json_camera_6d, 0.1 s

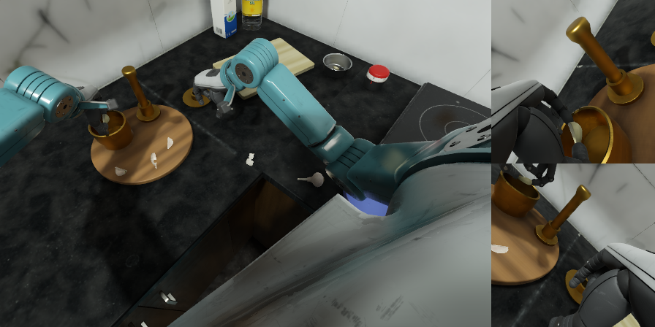R -94 -148 633, -11 46 88, -77 -60 22, 30, tips 15 16 125, 15 78 126, 6 44 74. L -350 -105 601, -3 48 87, 35 82 -44, 18, tips 16 -23 106, 18 -68 108, 6 -44 68. Base. Head -37 57. Camera 530, 0 -54 -84
{"right": {"position": [-0.094, -0.148, 0.633], "rotation": [-0.632, 0.653, -0.418, -0.767, -0.602, 0.219], "gripper": 0.030, "thumb": [0.015, 0.016, 0.125], "index": [0.015, 0.078, 0.126], "middle": [0.006, 0.044, 0.074]}, "left": {"position": [-0.350, -0.105, 0.601], "rotation": [0.936, -0.294, 0.195, 0.351, 0.824, -0.444], "gripper": 0.018, "thumb": [0.016, -0.023, 0.106], "index": [0.018, -0.068, 0.108], "middle": [0.006, -0.044, 0.068]}, "base": [0.000, 0.000, 0.000], "head": [-0.642, 1.000]}

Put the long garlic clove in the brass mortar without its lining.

{"right": {"position": [-0.094, -0.148, 0.633], "rotation": [-0.630, 0.654, -0.419, -0.769, -0.601, 0.218], "gripper": 0.030, "thumb": [0.016, 0.016, 0.125], "index": [0.015, 0.077, 0.126], "middle": [0.006, 0.044, 0.074]}, "left": {"position": [-0.349, -0.099, 0.608], "rotation": [0.934, -0.299, 0.193, 0.355, 0.822, -0.444], "gripper": 0.015, "thumb": [0.016, -0.024, 0.106], "index": [0.018, -0.066, 0.107], "middle": [0.006, -0.044, 0.069]}, "base": [0.000, 0.000, 0.000], "head": [-0.642, 1.000]}
